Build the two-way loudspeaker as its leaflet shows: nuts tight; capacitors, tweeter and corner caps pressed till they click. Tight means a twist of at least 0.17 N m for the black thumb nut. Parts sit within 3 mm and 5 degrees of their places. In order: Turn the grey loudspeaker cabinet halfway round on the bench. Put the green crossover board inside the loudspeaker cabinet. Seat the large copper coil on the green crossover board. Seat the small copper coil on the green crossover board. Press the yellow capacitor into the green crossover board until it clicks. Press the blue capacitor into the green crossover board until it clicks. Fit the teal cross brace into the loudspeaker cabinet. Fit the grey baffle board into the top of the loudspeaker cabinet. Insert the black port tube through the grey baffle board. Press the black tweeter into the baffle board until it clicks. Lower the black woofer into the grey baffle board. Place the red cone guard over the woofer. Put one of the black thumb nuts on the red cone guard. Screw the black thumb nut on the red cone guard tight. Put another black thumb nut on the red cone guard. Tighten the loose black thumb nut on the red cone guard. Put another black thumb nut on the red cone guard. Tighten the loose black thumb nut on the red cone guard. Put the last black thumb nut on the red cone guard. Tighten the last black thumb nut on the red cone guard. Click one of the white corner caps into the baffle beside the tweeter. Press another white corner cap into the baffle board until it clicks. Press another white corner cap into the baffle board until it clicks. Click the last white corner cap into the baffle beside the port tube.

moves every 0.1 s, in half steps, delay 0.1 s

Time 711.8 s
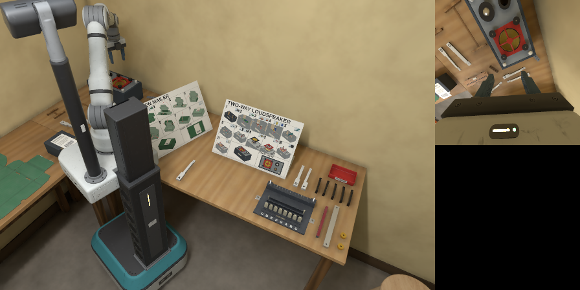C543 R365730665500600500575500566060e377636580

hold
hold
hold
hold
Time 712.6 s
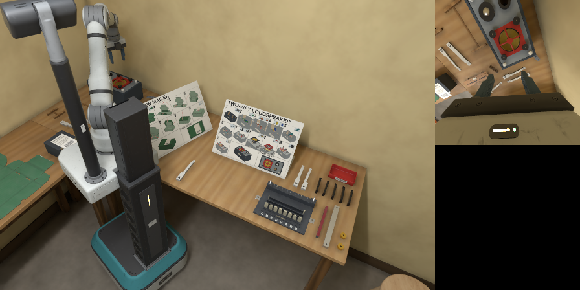C543 R365730665500600500575500566060e377636580

done
